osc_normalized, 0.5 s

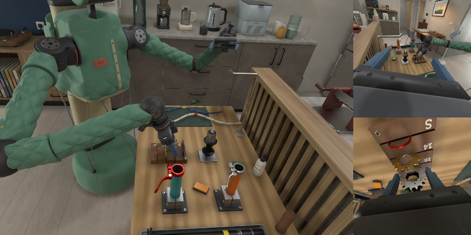R 750 -91 836, 28 32 -90, -75 66 0, 67. L 637 342 1116, 44 -89 -7, -89 -43 -12, 110. Camera 1176 -598 1468, -52 62 -59, 73 68 7

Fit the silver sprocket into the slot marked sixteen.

[-0.006, 0.001, -0.005, 0.003, -0.017, -0.014, 0.09, 0.000, 0.000, 0.000, 0.000, 0.000, 0.000, -1.00]
